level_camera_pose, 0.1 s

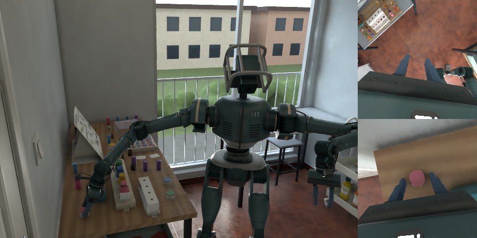R -417 817 1139, -41 90 -14, -33 0 95, 60. L 554 656 962, -1 97 -26, -85 13 51, 40. Base. Camera 853, 0 32 95, 100 -1 0
R396704535459590486467500595060 L639664490499597474415513551040 B500500500

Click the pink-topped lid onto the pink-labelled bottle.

R395707535459590486467500595060
